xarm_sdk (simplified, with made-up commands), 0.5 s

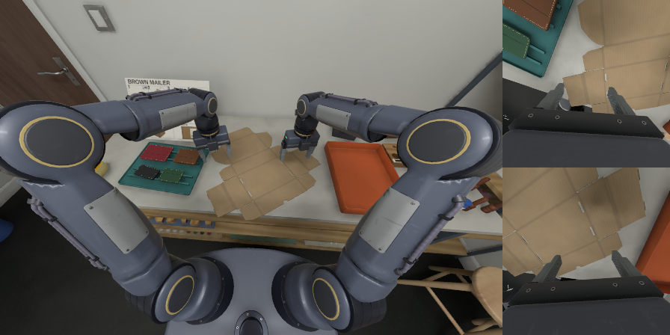R 495 -152 147, -2 2 -100, 19 -98 -3, 97. L 465 152 168, 1 -3 -100, 30 -95 3, 84. Base. Camera 48 3 648, 61 3 -79, 4 -100 0
right.set_servo_cartesian([494.8, -151.6, 146.8, -178.4, 0.9, 10.8])
right.set_gripper_position(751)
left.set_servo_cartesian([465.2, 151.5, 167.8, 178.1, 0.0, 17.2])
left.set_gripper_position(651)
base.move(0.0, 0.0, 0.0)

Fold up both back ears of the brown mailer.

right.set_servo_cartesian([613.3, -145.3, 105.5, -176.9, -0.1, 27.3])
right.set_gripper_position(465)
left.set_servo_cartesian([490.3, 138.6, 49.1, 176.0, 0.2, 31.8])
left.set_gripper_position(461)
base.move(-0.1, 0.1, 0.0)
